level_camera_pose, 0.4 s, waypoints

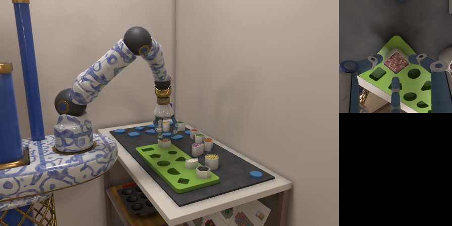R -24 457 1281, 2 100 1, 67 0 -74, 58, tips 0 -37 146, 32 19 147, -32 19 147. Base. Camera 542, 0 27 96, 100 0 0
R494614570502600501567500426058t500500500i500500500m500500500 B500500500

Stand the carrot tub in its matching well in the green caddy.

R495613611501600501578499437060t500499500i501500500
